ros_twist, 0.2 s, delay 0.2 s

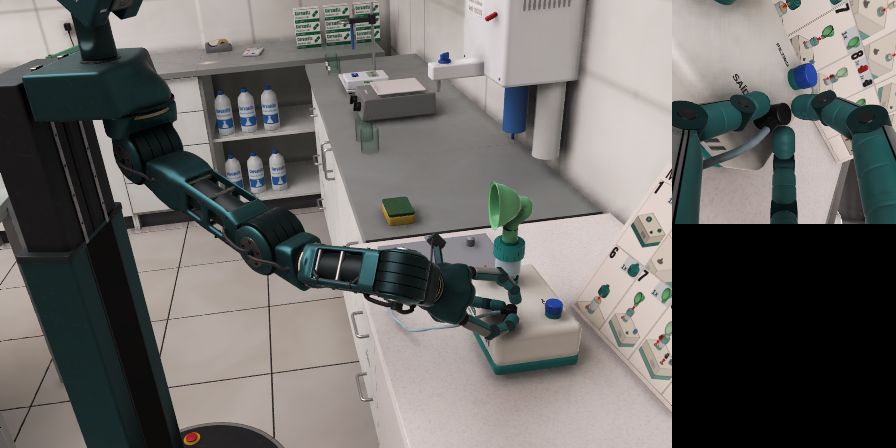R 717 -230 113, 84 30 -45, 51 -74 45, 21, tips 0 -21 151, 14 8 152, -17 10 151. Base. Camera 575 -1030 682, -13 88 -46, 99 11 -7

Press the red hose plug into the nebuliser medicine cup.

twist: {linear: {x: -0.067, y: 0.012, z: 0.049}, angular: {x: -0.07, y: -0.39, z: -0.23}}
gripper: {position: 0.027}
thumb: {thumb_x: 0.000, thumb_y: 0.000, thumb_z: 0.000}
index: {index_x: 0.000, index_y: 0.000, index_z: 0.000}
middle: {middle_x: 0.000, middle_y: 0.000, middle_z: 0.000}
cmd_vel: {linear: {x: 0.000, y: 0.000}, angular: {z: 0.00}}
